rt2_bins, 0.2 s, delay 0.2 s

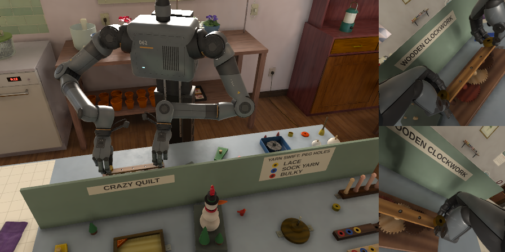R 460 -145 86, 0 1 -100, 99 13 0, 22, tips 17 27 123, 25 67 124, 6 64 124, -14 43 57. L 376 47 86, 0 -1 -100, -99 -13 0, 22, tips 16 -28 124, 25 -66 125, 6 -67 125, -14 -42 57. Base. Camera 1196 339 913, -79 -15 -60, -20 98 1

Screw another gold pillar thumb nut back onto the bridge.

0 128 128 128 126 128 83 235 128 128 128 128 128 128 128 128 128 128 128 128 127 128 128 128 127 84 236 128 128 128 128 128 128 128 128 128 128 128 128 128 128 128
